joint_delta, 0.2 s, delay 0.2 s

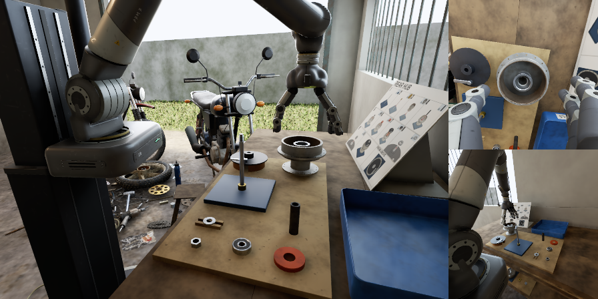R joints 11 31 37 94 -41 73 18, 606 156 162, 0 0 -100, 99 -12 0, 135, tips 0 -78 180, 30 96 176, 0 81 180, -30 96 176. Torso joints 692. Camera 475 -635 361, -13 93 -33, 99 13 -3

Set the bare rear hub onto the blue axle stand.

R499503499503500493504517t500488496i500491502m500507497r500491502
